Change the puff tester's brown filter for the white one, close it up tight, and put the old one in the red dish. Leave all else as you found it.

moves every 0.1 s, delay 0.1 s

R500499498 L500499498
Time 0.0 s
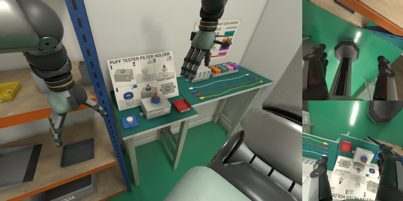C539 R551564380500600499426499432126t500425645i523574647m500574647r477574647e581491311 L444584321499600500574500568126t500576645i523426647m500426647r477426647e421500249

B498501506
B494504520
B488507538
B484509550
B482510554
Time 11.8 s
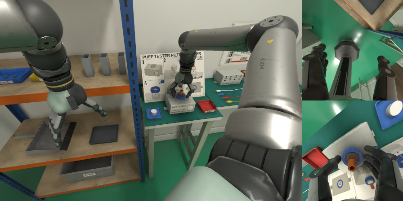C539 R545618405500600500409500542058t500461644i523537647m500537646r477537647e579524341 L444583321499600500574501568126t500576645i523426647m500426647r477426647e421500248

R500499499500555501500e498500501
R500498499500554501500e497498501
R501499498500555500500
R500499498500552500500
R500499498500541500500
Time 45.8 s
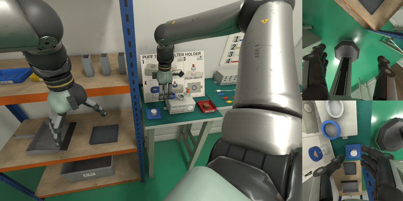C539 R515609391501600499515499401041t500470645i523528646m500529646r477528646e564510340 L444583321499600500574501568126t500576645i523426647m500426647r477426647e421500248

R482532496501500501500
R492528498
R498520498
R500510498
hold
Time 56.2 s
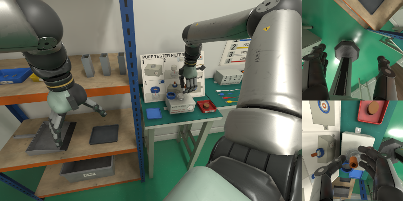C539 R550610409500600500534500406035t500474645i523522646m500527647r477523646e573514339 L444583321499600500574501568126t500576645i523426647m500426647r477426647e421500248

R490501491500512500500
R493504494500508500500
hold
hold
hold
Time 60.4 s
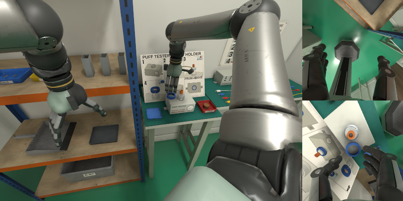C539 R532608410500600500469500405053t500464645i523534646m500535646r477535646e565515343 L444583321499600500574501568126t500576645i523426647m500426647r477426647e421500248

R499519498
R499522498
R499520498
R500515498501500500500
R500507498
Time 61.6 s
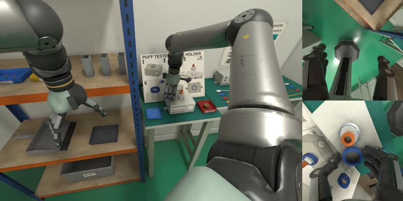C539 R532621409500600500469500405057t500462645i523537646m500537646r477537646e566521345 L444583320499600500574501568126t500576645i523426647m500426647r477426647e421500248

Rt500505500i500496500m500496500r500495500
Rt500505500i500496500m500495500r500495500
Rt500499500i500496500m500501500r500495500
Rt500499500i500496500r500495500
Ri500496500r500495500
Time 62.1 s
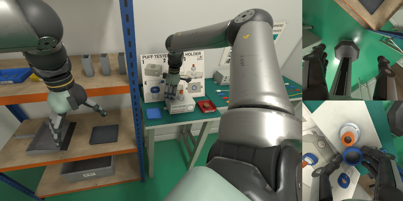C539 R532621409500600500469500405050t500466645i523530646m500533646r477529646e566521345 L444583320499600500574501568126t500576645i523426647m500426647r477426647e421500248

Ri500496500r500495500
Ri500496500r500495500
Ri500496500r500495500
Ri500496500r500495500
Ri500496500r500501500
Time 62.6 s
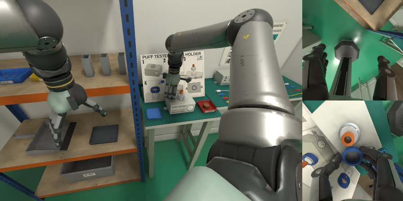C539 R532621409500600500469500405052t500465645i523525646m500534646r477523647e566521345 L444583320499600500574501568126t500576645i523426647m500426647r477426647e421500248

Rt500506499i500499500m500498500r500498499
Rt500516497i500496499m500493499r500494498
Rt500524493i500491497m500489498r500489496
Rt500524493i500488496m500489498r500487496
R500498498500499500500t500523493i500486496m500487498r500485496
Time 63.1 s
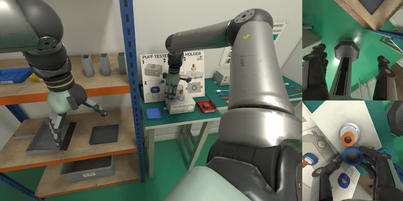C539 R532621409500600500469500405047t500468645i523523646m500533646r477522646e566521345 L444583320499600500574501568126t500576645i523426647m500426647r477426647e421500248

R500492498500492500500m500486498
R500485499500483500500r500486496e498495498
R500475498500471500500t500523493i500487496e496488495
R501467498500461500500
R502466498501455500500
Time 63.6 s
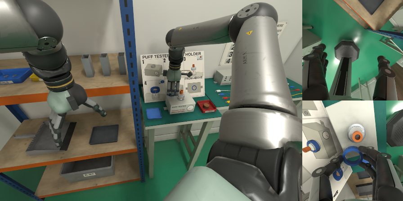C539 R532613409500600500503500400046t500468645i523523646m500532647r477521647e565517344 L444584320499600500574501568126t500576645i523426647m500426647r477426647e421500248

R504473497501454500500
R508483496500452499500
R511492495500450499500
R513497495500450499500
R515498495501449499500
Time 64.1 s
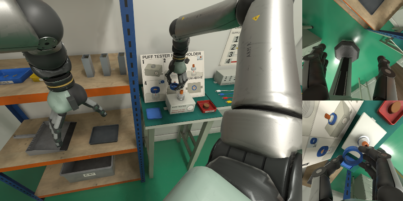C539 R536603408499600500581500441046t500468645i523523646m500532647r477521647e563506338 L444584321499600500574501568126t500576645i523426647m500426647r477426647e421500248

R514499494501450500500e502494494
R514499494500450500500e504497496
R514500494500452499500e500495496
R512501495501454499500
R509508495500465500500
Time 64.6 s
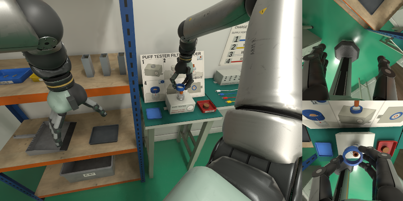C539 R543603406499600500597501522046t500468645i523523646m500532647r477521647e564501334 L444583321499600500574501568126t500576645i523426647m500426647r477426647e421500248

R506514497500477500500
R503519498500488500500
R501517499
R500510498
R499501498501500500500
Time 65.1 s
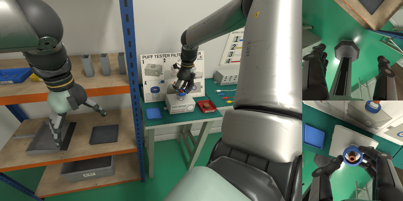C539 R546611405499600499581501558046t500468645i523523646m500532647r477521647e563502335 L444583321499600500574501568126t500576645i523426647m500426647r477426647e421500248

hold
hold
R500500499
R500502499
R500505499
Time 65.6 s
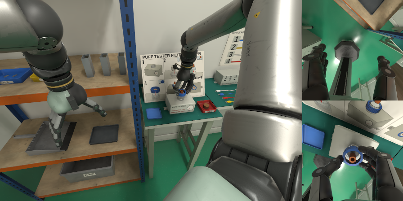C539 R546612405499600500581500558046t500468645i523523646m500532647r477521647e563503335 L444583321499600500574500568126t500576645i523426647m500426647r477426647e421500248

R500506498
R500505498
R500504498
R500502499
R500501499
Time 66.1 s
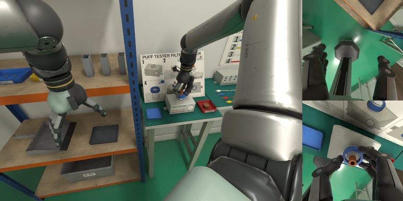C539 R546616405499600500581500558046t500468645i523523646m500532647r477521647e564504336 L444583321499600500574501568126t500576645i523426647m500426647r477426647e421500248

hold
R500500498
R500501498
R500502498
hold
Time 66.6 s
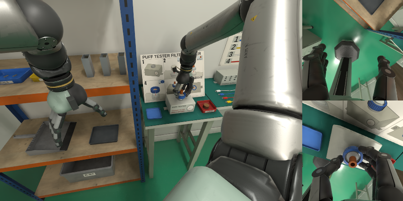C539 R546617405499600500581500558046t500468645i523523646m500532647r477521647e564505336 L444583321499600500574501568126t500576645i523426647m500426647r477426647e421500248

hold
R500495499
R500491499
R500486499
R500482499
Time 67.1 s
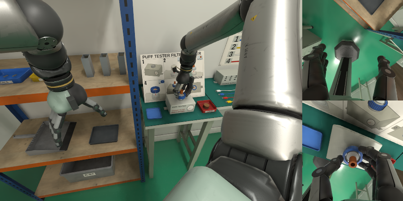C539 R546616404500600500581501558047t500468645i523523646m500532647r477521647e564504336 L444584320499600500574501568126t500576645i523426647m500426647r477426647e421500248

hold
R500497496
hold
hold
hold
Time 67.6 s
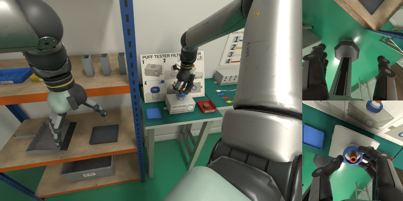C539 R545613405499600500581500558046t500468645i523522646m500532647r477521647e563503335 L444583321499600500574501568126t500576645i523426647m500426647r477426647e421500248

hold
hold
hold
R501501499
R501502500
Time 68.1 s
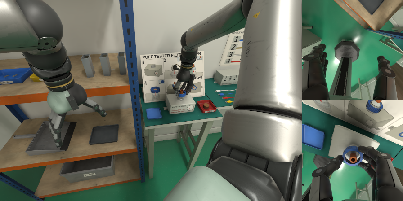C539 R545613405499600500581500558046t500468645i523522646m500532647r477521647e563503335 L444583321499600500574500568126t500576645i523426647m500426647r477426647e421500248

R500502500
R500502499
R500502498
R500502498
R500502498
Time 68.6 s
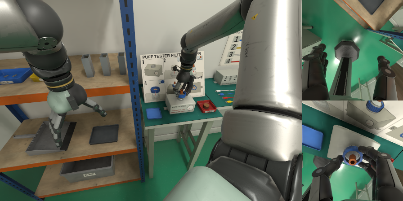C539 R546615405499600500581500558046t500468645i523522646m500532647r477521647e563504336 L444583321499600500574501568126t500576645i523426647m500426647r477426647e421500248

R500501499
R500500499
R500500498
R500501498
R500502498
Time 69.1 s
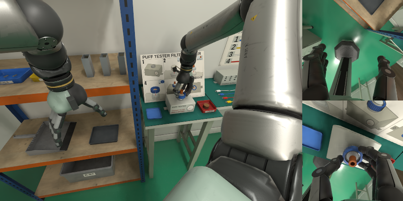C539 R546616405499600500581500558046t500468645i523522646m500532647r477521647e564504336 L444583321499600500574501568126t500576645i523426647m500426647r477426647e421500248

hold
R500500499
hold
Rt500524492i500489497m500488497r500488496
R500500499500501500500
R500500499500508500500
R501500499500517500500
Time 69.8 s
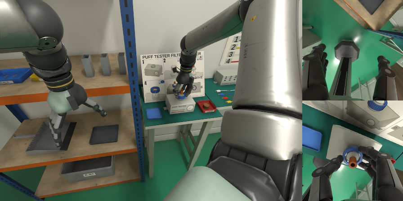C539 R546617405500600500582500557046t500468645i523522646m500532647r477521646e564505337 L444583321499600500574501568126t500576645i523426647m500426647r477426647e421500248

R501499499500533501500
R501500499500547501500
R501500499499553501500
R501499499499554501500e513517506
R501500499500556500500
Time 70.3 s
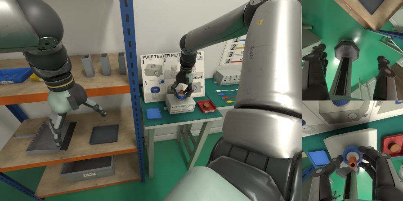C539 R546617405499600500600501505046t500468645i523522646m500532646r477521646e569509338 L444583321499600500574500568126t500576645i523426647m500426647r477426647e421500248

R501500498500555500500
R501499498500554501500
R501499498500554501500
R501499498500555500500
R501499498499554500500
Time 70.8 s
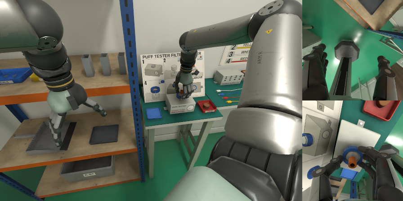C539 R545617405499600500555501416046t500468645i523522646m500532646r477521646e576516339 L444583321499600500574501568126t500576645i523426647m500426647r477426647e421500248

R501499498500554501500
R501499498500554501500
R501499498500554501500
R501500498500553500500e500506503
R501499498500554500500e497500502
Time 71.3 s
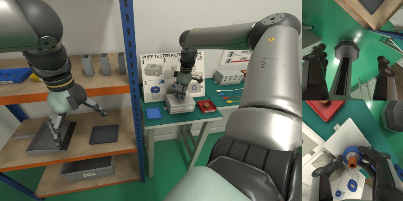C539 R545617405499600500446500416046t500468645i523522646m500532646r477521646e579523340 L444583320499600500574501568126t500576645i523426647m500426647r477426647e421500248

R501499498499555500500
R501499497499554500500e496500502
R501499497500554500500e498500501
R500499497500555500500e498500501
R500499497500554501500e498500501
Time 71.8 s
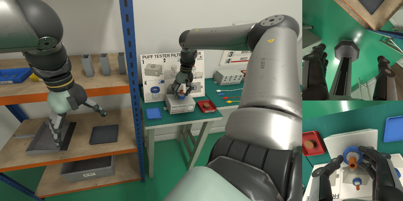C539 R545617405500600500400500502046t500468644i523522646m500532646r477521646e579524341 L444584320499600500574501568126t500576645i523426647m500426647r477426647e421500248

R500499498500553500500e496498501
R500499498500554500500
R500499498500555500500e497500502
R500499498500554501500
R500499498500553501500e496499502
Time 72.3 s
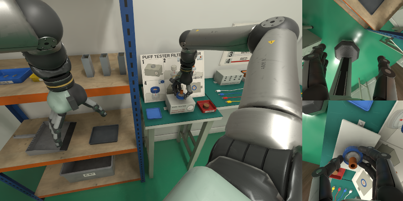C539 R545617405500600500443500582046t500468644i523523646m500532646r477521646e580524341 L444583320499600500574501568126t500576645i523426647m500426647r477426647e421500248

R500499498500551501500
R500499498500541500500
R500499499499528500500
R500499499500514500500
hold
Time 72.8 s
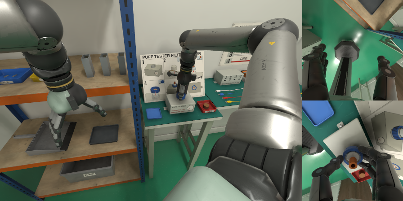C539 R545617405499600500531500595046t500468644i523523646m500532646r477521646e580525341 L444583321499600500574501568126t500576645i523426647m500426647r477426647e421500248

hold
R500499499500498500500t500518495i500491497m500491498r500490497
Rt500506499i500497499m500497500r500497499
R500499499500497500500t500499500i500501500m500501500r500501500
R500499498500497500500
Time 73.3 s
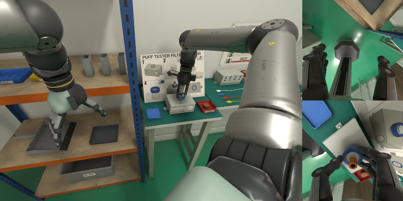C539 R545617405500600500533500594047t500467644i523523646m500532646r477521646e580525341 L444583321499600500574501568126t500576645i523426647m500426647r477426647e421500248

R500499498500495500500i500501500m500501500r500501500
R500499498500490500500t500500499i500501500m500501500r500501500
R500499499500473500500t500498500i500503500m500503500r500503500
R500498499500455500500t500493500i500509500m500506500r500510500
R500498498501447500500t500492501i500513500m500506500r500515500
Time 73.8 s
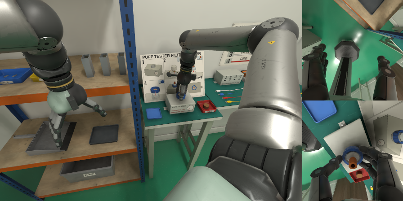C539 R545617405499600500519500598051t500465644i523525646m500534647r477523647e580524341 L444583321499600500574501568126t500576645i523426647m500426647r477426647e421500248

R500498498501446499500i500510500m500503500e490486498
R500498498500446499500t500499500i500505500r500506500
R500498498500445499500t500502500m500499500
R500499499501445500500t500503500m500498500
R500499499501446500500
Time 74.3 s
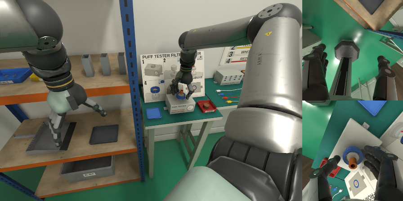C539 R545617405500600500420500560062t500459645i523537646m500539647r477537647e575517340 L444583321499600500574501568126t500576645i523426647m500426647r477426647e421500248

R500498498500446500500
R500498498500446499500m500499500
R500499498501446499500e483486499
R500499499501445500500
R500498499501446500500
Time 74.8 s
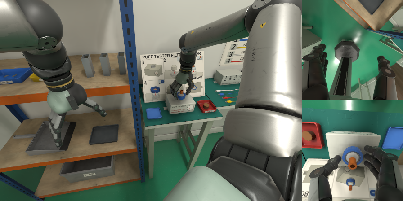C539 R545617405500600500408500462059t500461645i523537646m500538647r477537647e569510338 L444583321499600500574501568126t500576645i523426647m500426647r477426647e421500248

R500499498500446499500
R500499499500445499500e487495500
R500498499501445500500e495499501
R501498499501445500500e497500501
R500498498501445500500e498501502
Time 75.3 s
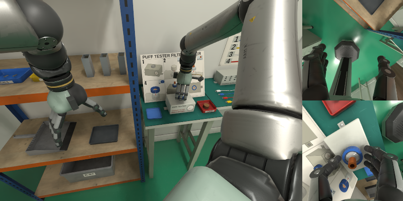C539 R546617405499600500486500401059t500461645i523537646m500537647r477537647e564505337 L444583321499600500574501568126t500576645i523426647m500426647r477426647e421500248

R499499498501445499500e499502502
R500499499501447499500e499503503
R500499499500446499500e499503503
R500499498500445500500e499503502
R500499498500446500500e497501501
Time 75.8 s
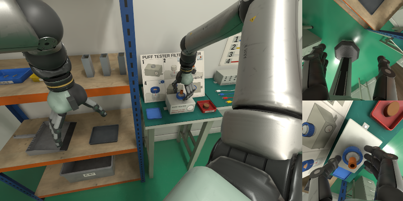C539 R546617405500600500572500430059t500461645i523537646m500537647r477537647e564505337 L444584321499600500574501568126t500576645i523426647m500426647r477426647e421500248

R500498498501445499500e498501502
R500498499501445499500e498501502
R500499499500448500500
R500499499500459500500
R500499498501473500500
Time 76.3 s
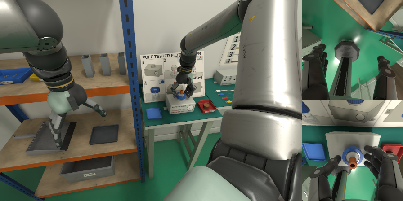C539 R546617405499600500596501527059t500461645i523537646m500537647r477537647e562504337 L444584321499600500574501568126t500576645i523426647m500426647r477426647e421500248

R500498498501487500500
R501498498500495500500
hold
hold
R499499499500502500500t500502500i500498500m500498500r500498500
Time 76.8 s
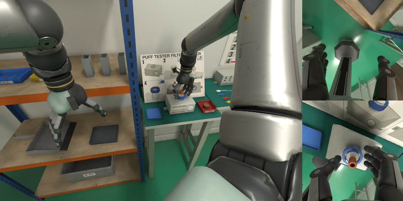C539 R546617405499600500581501559059t500461645i523537646m500537647r477537647e560503336 L444584321499600500574501568126t500576645i523426647m500426647r477426647e421500248

R498499499500504500500t500505500i500495500m500495500r500495500
R499498499500505500500m500495500r500495500
R500498499500510500500t500505500i500495500m500495500r500495500
R500499499500527500500t500502500i500499500m500499500r500499500
R500499499500545500500t500504499i500499500m500498500r500499500
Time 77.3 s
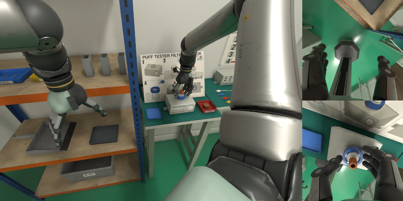C539 R545617405499600500586501551051t500465645i523532647m500533647r477532647e560503336 L444584321499600500574501568126t500576645i523426647m500426647r477426647e421500248

R500499498500553500500t500508498i500497499m500496499r500497499
R500499498500555501500t500511498i500495499m500493499r500495499
R500498498500554501500
R501498498500555500500t500510498i500496500m500491499r500495500
R501499498499554500500t500510498i500497500m500490499e511517506
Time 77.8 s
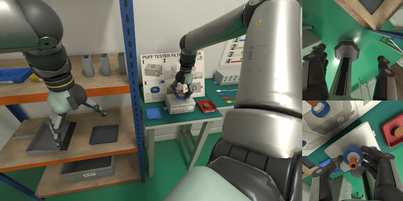C539 R545617405499600500591501458048t500468645i523528646m500534647r477528646e568509337 L444584320499600500574501568126t500576645i523426647m500426647r477426647e421500248

R500498498499555500500t500511498i500497500
R500498498500555501500m500489498r500498499
R500499498500555501500t500510498i500499500
R500498498500555500500t500508499m500492499r500499500
R499498498500556500500t500507499i500501500r500500501
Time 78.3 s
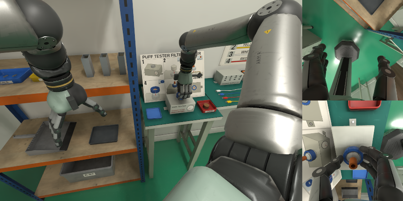C539 R545617405499600500511500401048t500468645i523525646m500533647r477526646e575516339 L444583320499600500574501568126t500576645i523426647m500426647r477426647e421500248

R499499498500554500500m500493499
R499499498500554501500t500507499
R499498498500554501500t500506499i500501500r500500499
R499498498500554501500t500505499m500494499r500501499e499505503
R498499499500555501500
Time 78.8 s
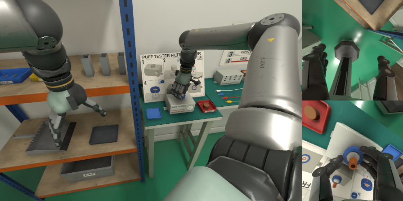C539 R545617405500600500420500440048t500468645i523526646m500533647r477526647e579523341 L444583320499600500574501568126t500576645i523426647m500426647r477426647e420500248

R498498499500554501500t500506499m500492499e497500502
R499499499500556501500t500509498i500499500r500499500
R499499499500555500500t500512498i500498500m500491499r500497500e496499502
R499499500500555501500t500512497i500497500m500491498e494497502
R499498500500555501500
